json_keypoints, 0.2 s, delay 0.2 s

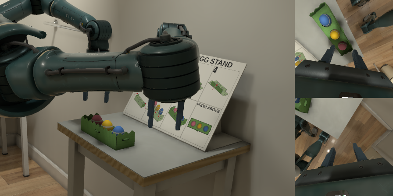R 378 -296 144, 0 0 -100, 72 -69 0, 55. L 393 39 124, 0 1 -100, -72 69 0, 56. Base. Camera -198 -893 421, 63 73 -25, 77 -64 8
{"right": {"points": [378.4, -295.2, 263.7, 350.9, -269.7, 143.7, 405.2, -321.5, 143.8]}, "left": {"points": [393.2, 38.3, 243.6, 365.8, 65.2, 123.7, 420.7, 12.8, 123.4]}, "base": [0.0, 0.0, 0.000]}

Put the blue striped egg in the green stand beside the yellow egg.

{"right": {"points": [378.3, -295.0, 263.9, 350.9, -269.6, 143.8, 405.2, -321.4, 143.9]}, "left": {"points": [376.2, 137.7, 256.2, 348.4, 165.1, 136.5, 403.2, 112.7, 135.8]}, "base": [0.1, 0.0, 0.000]}
